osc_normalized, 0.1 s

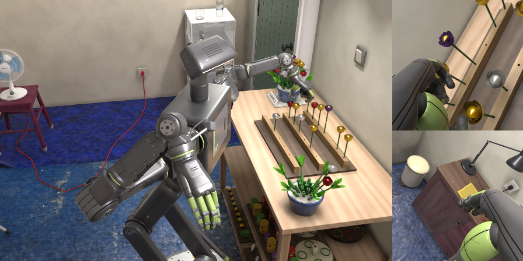R 198 -459 434, -1 -1 -100, 82 -57 0, 96, tips 15 -12 123, 21 106 124, 4 106 125, -13 107 122, -28 104 102. L 295 665 187, -4 1 -100, -100 3 4, 29, tips 16 -16 107, 16 -77 108, 6 -43 74, -10 -40 66, -21 -39 59. Base. Camera 472 -1177 1149, -31 79 -53, 93 36 -2

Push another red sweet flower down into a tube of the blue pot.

[0.000, 0.000, 0.000, 0.000, 0.000, 0.000, -1.00, 0.000, 0.000, 0.000, 0.000, 0.000, 0.000, 0.000, 0.000, 0.000, 0.000, 0.000, 0.000, 0.000, 0.000, 0.000, -0.089, 0.093, -0.044, -0.011, -0.014, -0.022, 0.40, 0.000, 0.000, 0.000, 0.000, 0.000, 0.000, 0.000, 0.000, 0.000, 0.000, 0.000, 0.000, 0.000, 0.000, 0.000, 0.000, 0.000, 0.000]
